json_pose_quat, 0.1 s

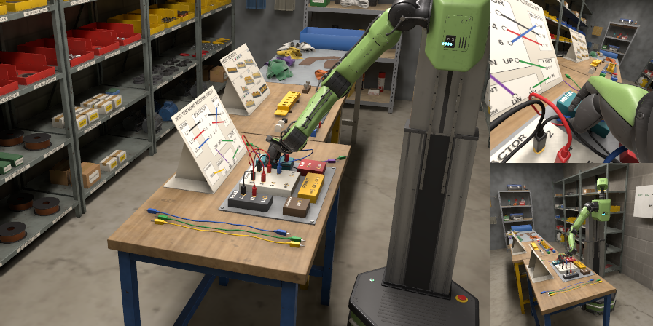R 184 -591 847, -8 -44 -90, -93 -29 23, 7, tips 15 31 124, 16 63 126, 7 43 74, -10 40 66. Base. Camera 2037 -8 1676, -86 -31 -40, -35 94 1
{"arm": {"position": [0.184, -0.591, 0.847], "rotation": [0.209, 0.799, -0.556, 0.094], "gripper": 0.007, "thumb": [0.015, 0.031, 0.124], "index": [0.016, 0.063, 0.126], "middle": [0.007, 0.043, 0.074], "ring": [-0.010, 0.040, 0.066]}, "base": [0.000, 0.000, 0.000]}

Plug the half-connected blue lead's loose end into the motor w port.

{"arm": {"position": [0.183, -0.595, 0.839], "rotation": [0.204, 0.799, -0.557, 0.094], "gripper": 0.008, "thumb": [0.015, 0.030, 0.125]}}
